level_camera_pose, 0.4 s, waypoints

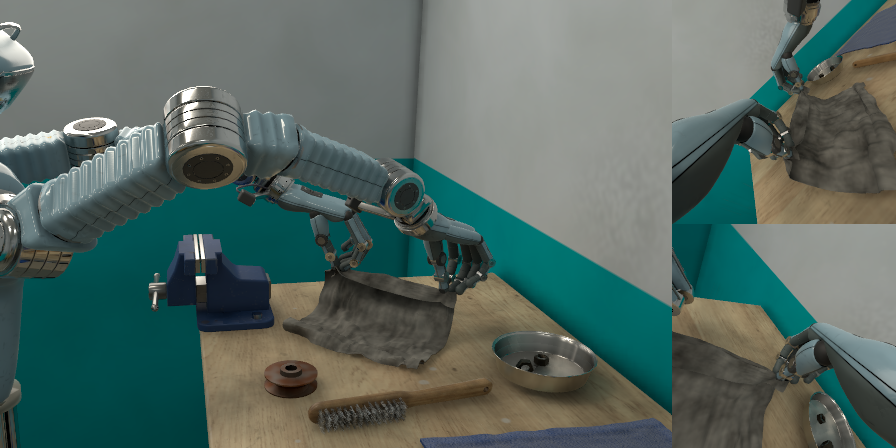R 193 406 1089, -1 100 -1, 75 1 66, 0, tips 16 83 125, 24 91 128, 7 92 128, -11 90 122, -28 93 107. L 21 406 1184, 7 100 0, -100 7 5, 0, tips 15 -80 126, 24 -93 127, 6 -92 126, -11 -90 123, -28 -93 107. Camera 500, 1 27 96, 100 -3 0
R548601522499600499575501566000t500500500i500500500m500500500r500500500l500500500 L505601546507600500400507505000t500500500i500500500m500500500r500500500l500500500

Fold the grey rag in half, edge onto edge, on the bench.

R553613531500600500575500566000t502514494i498490496m499493497r500501500l500501500 L510613555516599499401516505000t502489496i498508497m500504499l500499500
